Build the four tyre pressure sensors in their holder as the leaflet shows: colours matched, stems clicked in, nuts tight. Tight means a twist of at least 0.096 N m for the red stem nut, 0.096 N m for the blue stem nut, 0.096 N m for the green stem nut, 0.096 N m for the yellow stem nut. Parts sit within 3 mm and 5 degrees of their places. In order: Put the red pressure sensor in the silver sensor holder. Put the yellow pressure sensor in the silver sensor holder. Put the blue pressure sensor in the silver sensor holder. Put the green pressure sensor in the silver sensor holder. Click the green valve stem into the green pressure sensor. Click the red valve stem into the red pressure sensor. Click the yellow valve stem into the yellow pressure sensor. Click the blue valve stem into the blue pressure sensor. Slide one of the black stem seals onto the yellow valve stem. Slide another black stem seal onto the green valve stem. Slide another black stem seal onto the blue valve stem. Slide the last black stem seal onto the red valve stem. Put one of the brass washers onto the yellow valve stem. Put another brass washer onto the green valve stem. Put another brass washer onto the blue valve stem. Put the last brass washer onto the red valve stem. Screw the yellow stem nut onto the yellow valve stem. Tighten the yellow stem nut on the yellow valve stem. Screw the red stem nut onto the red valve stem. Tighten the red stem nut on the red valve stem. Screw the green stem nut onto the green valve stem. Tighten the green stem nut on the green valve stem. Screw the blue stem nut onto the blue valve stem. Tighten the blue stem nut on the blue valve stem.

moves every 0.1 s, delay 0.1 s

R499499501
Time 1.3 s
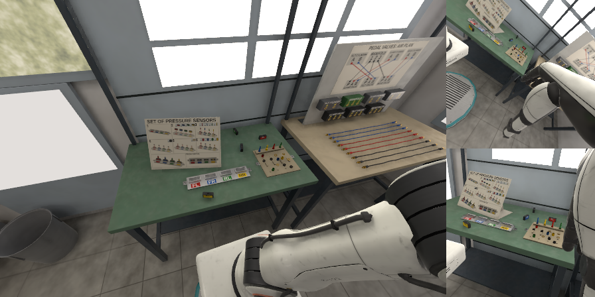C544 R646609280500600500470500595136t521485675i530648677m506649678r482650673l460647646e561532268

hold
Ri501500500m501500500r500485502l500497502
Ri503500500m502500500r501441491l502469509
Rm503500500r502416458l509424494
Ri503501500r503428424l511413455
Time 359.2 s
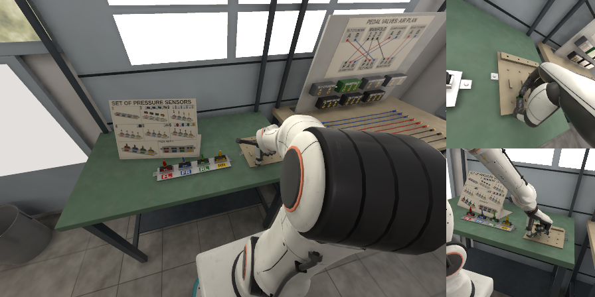C544 R548647391500600500531500595000t525551654i526580657m509562592r486558582l470558574e531527273

R486466498500497500500m500501497r500502498l500501498
R474465498500497500500
R464468497499496500500
R457473496499495500500m500501499r499502499
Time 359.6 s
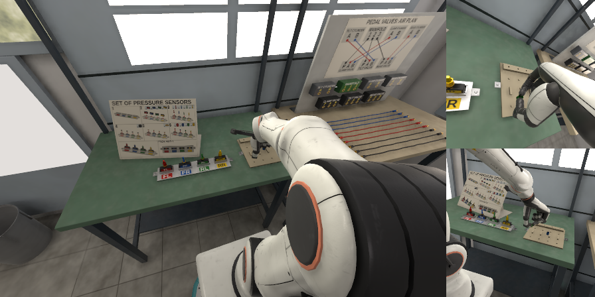C544 R538633391500600500526500596000t525551654i526580657m509563589r486560580l469559572e530527263

R452479496500496501500
R450486495499496501500
R449489495499496501500
R449494496499495501500
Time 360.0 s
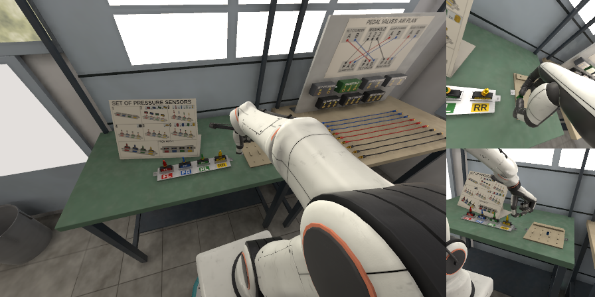C544 R517625389501600501521499598000t525551654i526580657m509564589r485561579l469559572e533528259

R447498496499495501500
R447501495499496502500
R448504495500496502500
R452508495500496501500
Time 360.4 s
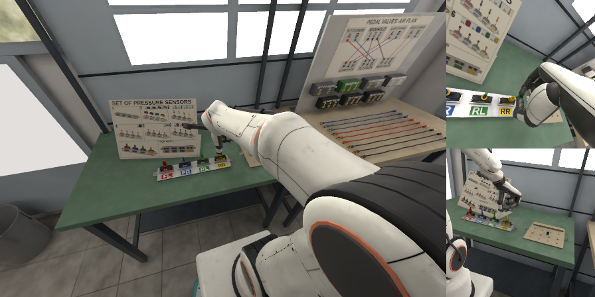C544 R494625387501600501515499599000t525551654i526580657m509564589r485561579l469559572e535527264

R456509496499496501500
R465508497499497502500
R476507497500497502500
R488504498
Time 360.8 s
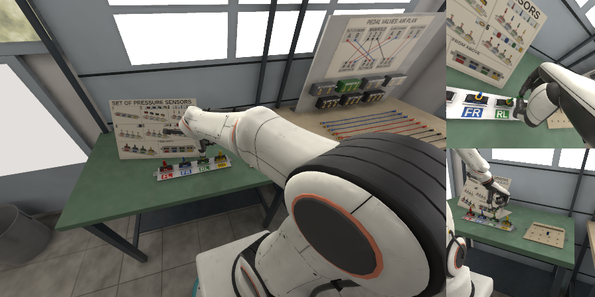C544 R479629385501600500510500599000t525551654i526580657m509564589r485561579l469559572e532527271

hold
hold
R501499500
hold
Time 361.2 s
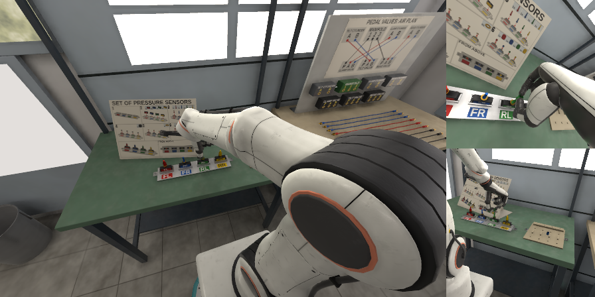C544 R478629385500600500510500600000t525551654i526580657m509564589r485561579l469559572e532527271

hold
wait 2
R501507499
R502514499
R502517499
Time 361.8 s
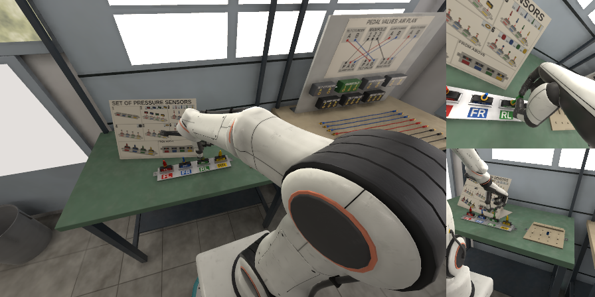C544 R478631385500600500510500600000t525551654i526580657m509564589r485561579l469559572e531527272

R501515500
R501513500
R501509500
R501504499
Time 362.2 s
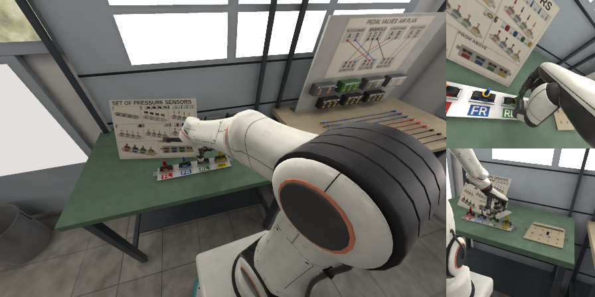C544 R478638385500600500510500600000t525551654i526580657m509564589r485561579l469559572e530527274

hold
hold
hold
R500501499499508500500t501510496i502491495
